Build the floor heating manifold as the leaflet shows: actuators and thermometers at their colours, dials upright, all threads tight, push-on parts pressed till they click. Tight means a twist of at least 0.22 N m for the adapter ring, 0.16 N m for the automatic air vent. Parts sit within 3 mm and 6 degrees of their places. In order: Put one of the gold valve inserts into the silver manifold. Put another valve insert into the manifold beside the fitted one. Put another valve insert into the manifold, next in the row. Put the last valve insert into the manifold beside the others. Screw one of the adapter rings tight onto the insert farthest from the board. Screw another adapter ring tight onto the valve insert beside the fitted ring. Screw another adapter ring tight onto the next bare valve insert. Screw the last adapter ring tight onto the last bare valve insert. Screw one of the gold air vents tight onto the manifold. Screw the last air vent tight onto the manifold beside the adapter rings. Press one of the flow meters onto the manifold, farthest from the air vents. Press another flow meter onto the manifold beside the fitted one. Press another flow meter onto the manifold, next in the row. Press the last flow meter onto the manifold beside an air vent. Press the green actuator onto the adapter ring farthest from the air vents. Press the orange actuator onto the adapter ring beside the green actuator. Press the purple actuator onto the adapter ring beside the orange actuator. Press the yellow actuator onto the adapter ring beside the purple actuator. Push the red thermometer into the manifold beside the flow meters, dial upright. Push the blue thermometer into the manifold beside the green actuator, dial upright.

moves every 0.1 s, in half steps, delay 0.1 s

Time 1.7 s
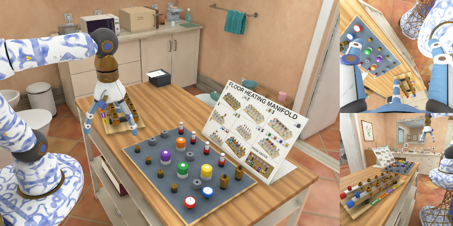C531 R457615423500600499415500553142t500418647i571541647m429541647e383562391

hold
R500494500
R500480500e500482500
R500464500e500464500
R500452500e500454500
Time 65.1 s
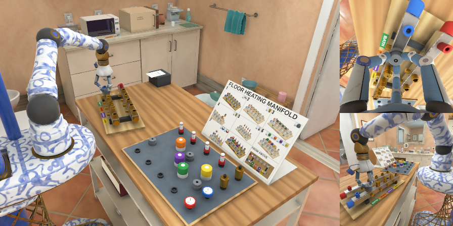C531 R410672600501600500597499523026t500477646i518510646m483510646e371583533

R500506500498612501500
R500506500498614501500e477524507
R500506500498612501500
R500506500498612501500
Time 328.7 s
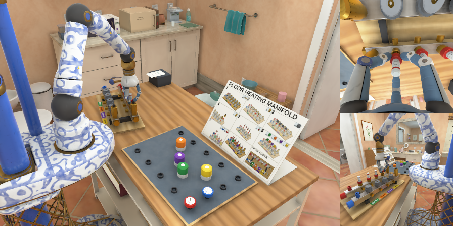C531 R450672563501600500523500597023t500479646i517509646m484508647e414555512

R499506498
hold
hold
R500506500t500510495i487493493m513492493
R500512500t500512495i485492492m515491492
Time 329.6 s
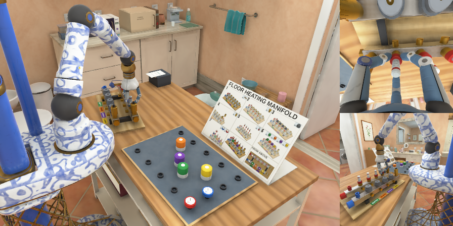C531 R450675563501600500523500597022t500480646i517509646m485508646e415556515

R500524500t500516493i480489488m522488487
R500526500t500516493i479488488m522488487
hold
hold
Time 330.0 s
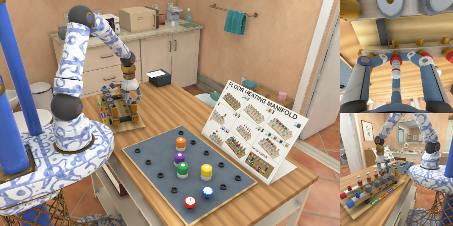C531 R450676563501600500523499597021t500480645i516509645m485508645e416557515

R500516500
R500508500
R500500500
R499494498
R500494500
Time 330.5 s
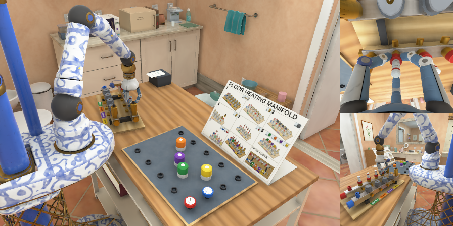C531 R450675563501600500523500597022t500480645i517509645m485508646e415556515

Rt500514494i481489490m520489489
Rt500516493i479488488m521488487
Rt500517492i478488487m522487486
Rt500513494i483491491m517490490
Rt500504498i494497497m506497497
Rt500499500i501500500m500501500
Rt500499500i501501500m499501500
Rt500498500i501501500m499501500
Rt500498500i501501500m498501500
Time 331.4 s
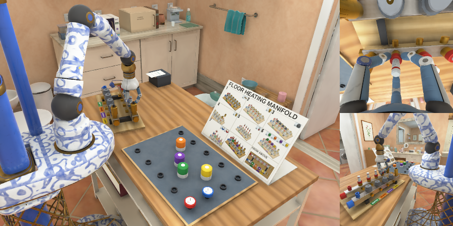C531 R450675563501600500523500597026t500478646i518510646m483509647e415556515

Rt500494500i505503500m494504500
Rt500494500i506503500m492505500
Rt500496500i505503500
hold
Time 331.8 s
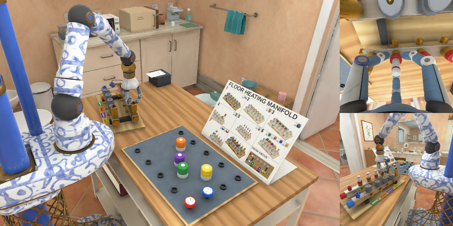C531 R450675563501600500523500597036t500472646i522512646m479512647e415556514

hold
Ri501501500
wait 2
R500474500
R499446498
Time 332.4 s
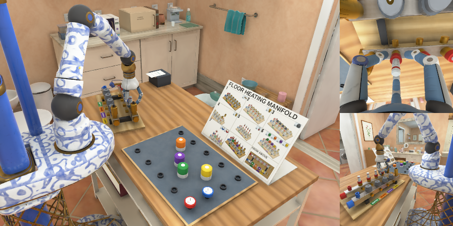C531 R450675563501600500523500597042t500471646i525514646m475514647e415556514

R500428494500502500500
R502428489500506500500t500497500i503502500m498502500
R509442473498512501500t500492500i507504500m493504500
R514462452498520501500
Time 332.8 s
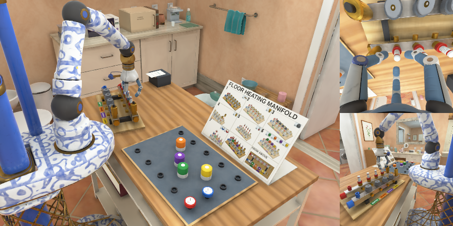C531 R450662562501600501525499597043t500471646i526515646m474515647e413551506

R522482428500526500500
R526496409500530500500
R530506403498534501500
R534514402498534501500
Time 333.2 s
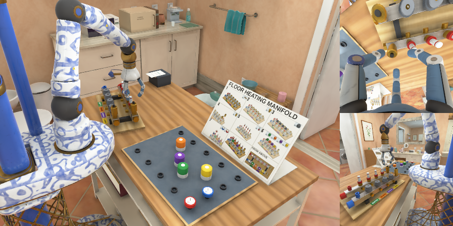C531 R454657547501600501542499591058t500463646i532518646m468518647e412547495

R539516404498534501500
R544514407498534501500
R549514407497534499500
R552516410497532499500
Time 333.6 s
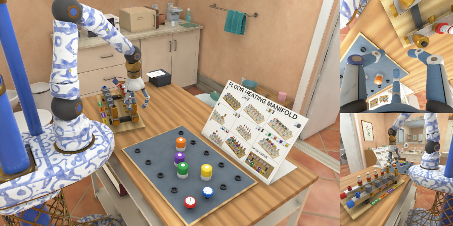C531 R462660527500600501564499577058t500463646i532519646m468519647e414545486

R554516411498532501500
R558516414500534500500e518504508
R558516416499534498500
R558514416497534499500
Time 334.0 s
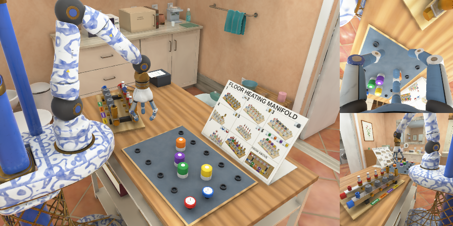C531 R473663507500600501581500559058t500463646i532519646m468519647e417545485

R562514415497534499500
R563516417499532498500
R565516418499532498500
R566516420500534500500
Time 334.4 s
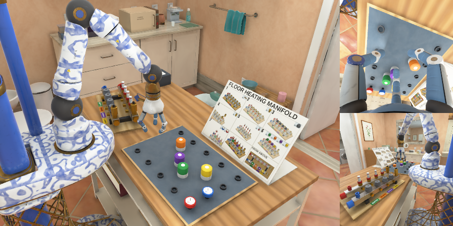C531 R485666489500600500593500538058t500463646i532519646m468519647e426547488

R566516420498534501500
R566516420497534499500
R565516422499534498500
R565518422499532498500
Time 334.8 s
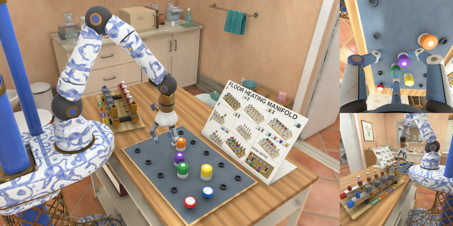C531 R499669472499600500599501514058t500463646i532519646m468519647e440554490

R561522428499528498500e568542494
R553526435499524498500
R538528454499514498500
R526528471
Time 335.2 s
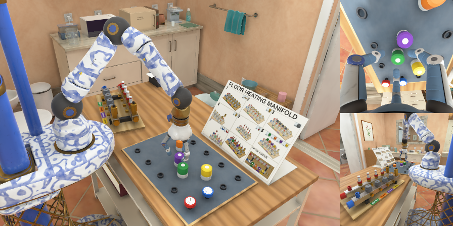C531 R511674456499600500600501492058t500463646i532519646m468519647e455562488

R512518487
hold
hold
R498500501
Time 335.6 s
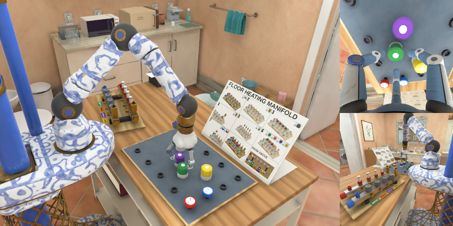C531 R514678452500600500600500490058t500463646i532519646m468519647e460566487

hold
R498508501
R496516501502500499500
R496524501
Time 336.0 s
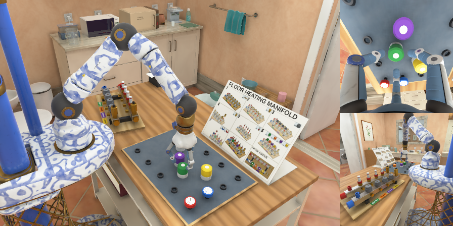C531 R514679452500600499600500490058t500463646i532519646m468519647e460566487

R498528501
R500526500
R498520501
R498510501
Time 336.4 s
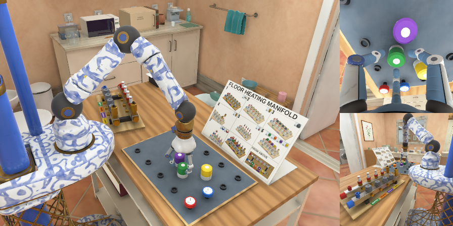C531 R514684452500600500600500490058t500463646i532519646m468519647e462568486

hold
R500500500
Rt500502500i498499500m503498500
Rt500505500i496498500m505497500
hold
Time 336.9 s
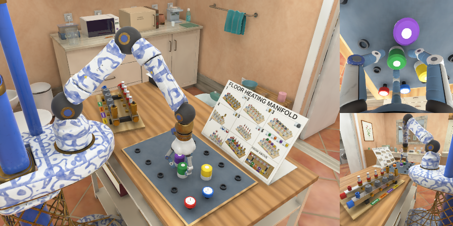C531 R514686452500600500600500490057t500463646i532518646m468518647e463569486

Rt500505500i496498500m505497500
Rt500504500i496498500m505497500
Rt500504500i496498500m505497500
Rt500504500i496498500m505497500
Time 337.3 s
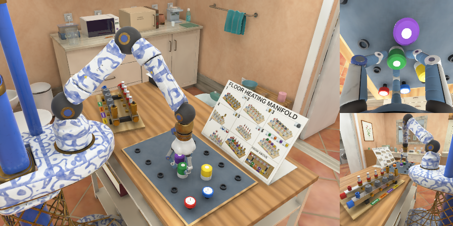C531 R514686452500600500600500490045t500470646i527516646m474515647e463569486

Rt500504500i496497500m502499500
Rt500502499i497498499m505497498
Rt500508497i489493495m513493494
Rt500511495i485491493m516491492
Rt500511496i485492494m515492493
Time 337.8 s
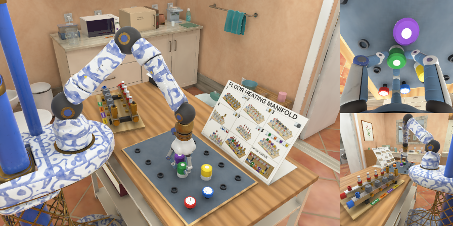C531 R514686452500600500600500490040t500472646i525514647m477513647e463569486

Rt500512495i484492493m516491492
Rt500514495i482491492m518490492
Rt500515494i480490491m520488490
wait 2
R500484500500498500500
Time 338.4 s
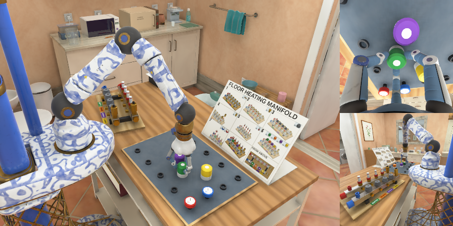C531 R514686452500600500600500490038t500473646i524514646m477513646e463569486

R498466501500494500500
R496448501500486500500
R491438505500478500500
R484430514500470500500
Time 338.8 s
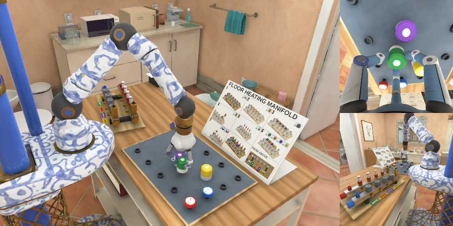C531 R513679452500600500600500495038t500473646i524514646m477513646e459565486

R474426522498468501500
R463430533498466501500e431456504
R451440546500462500500e424456503
R440454557500462500500
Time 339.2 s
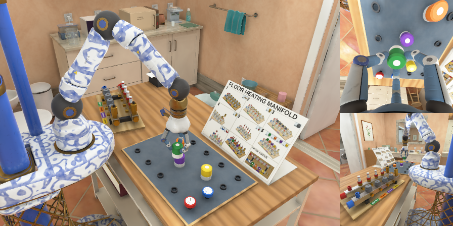C531 R507663458501600500598499522038t500473646i524514646m477513646e447556485

R431468562499462503500
R425480569499460503500
R423488574501458502500
R422492578501458502500
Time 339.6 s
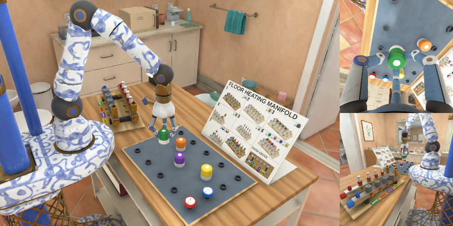C531 R495657470501600500589499545038t500473646i524514646m477513646e429547483

R427494579501458502500
R430494582501458502500
R430494582500456500500
R431492583500456500500
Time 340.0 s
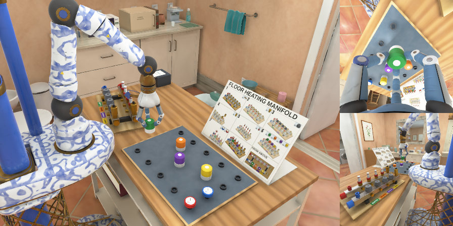C531 R477656490501600500568500573038t500473646i524514646m477513646e416543475

R433492585501458502500
R436494586501458502500
R437494588501458502500i480490491m520489491
R437494588501458502500
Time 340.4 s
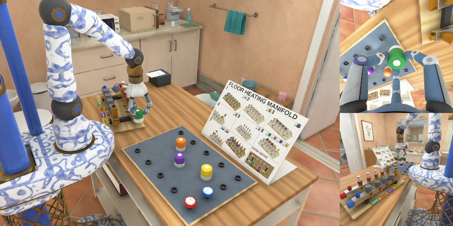C531 R464655508501600499542500591038t500473646i524514646m477513646e410543472

R437494590501458502500
R437494590501458502500
R440492591503458503500
R440494591503458503500
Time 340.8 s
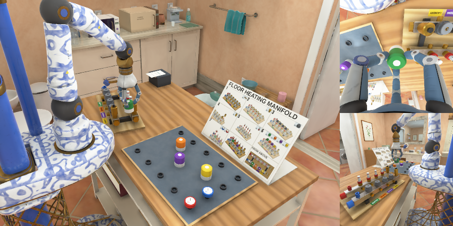C531 R451653527501600499512501599038t500473646i524514646m477513646e409543475

R442494590501458502500
R441494593501458502500
R443494594503458501500
R444494591503458501500
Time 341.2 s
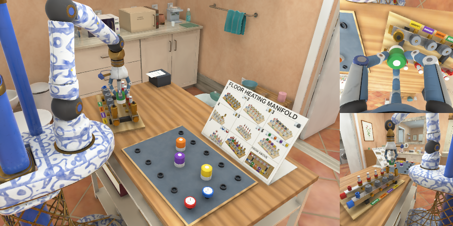C531 R439652546501600499481501598038t500473646i524514646m477513646e409544484

R444494591501458502500
R445494593501458502500e491518561
R445494593503458501500
R443494594503458501500
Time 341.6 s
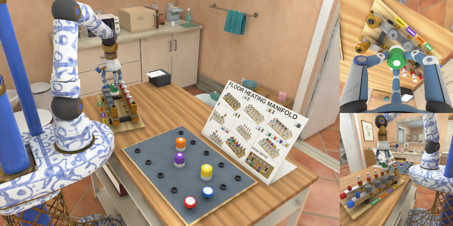C531 R428651566501600499451501587038t500473646i524514646m477513646e409547497

R445496593503458501500
R447500592503458501500
R448504590503460501500
R454516581503468501500
